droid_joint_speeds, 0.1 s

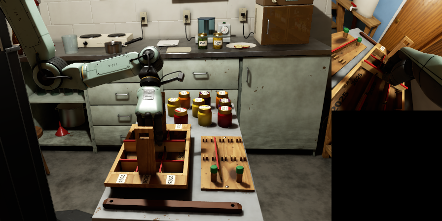R joints -22 8 94 -43 -100 85, 550 36 82, 4 -8 -100, 32 -94 9, 0, tips 19 48 148, 31 65 150, 8 65 149, -13 52 67. Torso joints 749. Base. Camera 952 -715 531, -40 83 -38, 91 42 -5

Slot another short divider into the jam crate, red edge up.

[-0.03, 0.04, -0.07, -0.02, -0.04, -0.01, 1.00, 0.000, 0.000, 0.000, 0.000, 0.000, 0.000, 0.000, 0.000, 0.000, 0.000, 0.000, 0.000, 0.000, 0.000, 0.000, 0.00]
